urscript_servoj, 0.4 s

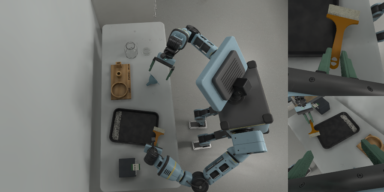R joints 91 61 -32 122 -86 79 -4, 486 -227 376, 46 57 -68, 84 -54 11, 110. L joints 86 35 -60 80 -89 88 -76, 543 169 87, -18 -45 -87, -92 39 -2, 21. Torso joints 406. Base. Camera 617 352 1562, -2 -35 -94, -100 9 -1
servoj([1.5826, 1.0649, -0.5546, 2.1225, -1.4995, 1.3846, -0.0696]) # right
rq_move(0) # right
servoj([1.4932, 0.6177, -1.0396, 1.3938, -1.5465, 1.5312, -1.3259]) # left
rq_move(206) # left
set_torso([0.406])
set_base([0.000, 0.000, 0.0000])

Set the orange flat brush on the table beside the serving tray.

servoj([1.4559, 0.5874, -1.0821, 1.2588, -1.5155, 1.6083, -1.6887]) # left
rq_move(255) # left
